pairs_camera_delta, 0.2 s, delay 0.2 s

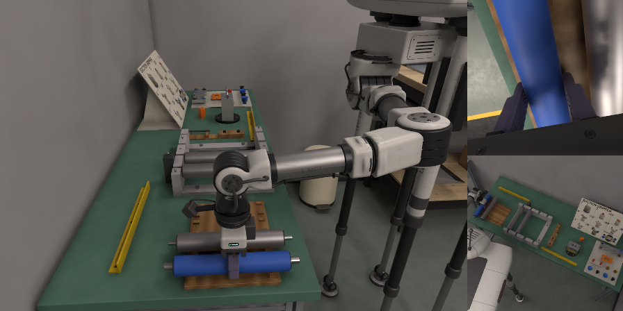R -1 229 681, 1 88 47, -5 -47 88, 42. Base. Camera 553, -1 -88 -47

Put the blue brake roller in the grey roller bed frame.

position x=-1 y=-63 z=-32 rotation rx=-0.1 ry=-0.1 rz=+0.1 grip=-10 | base forward=+0 left=+0 turn_left=+0.0
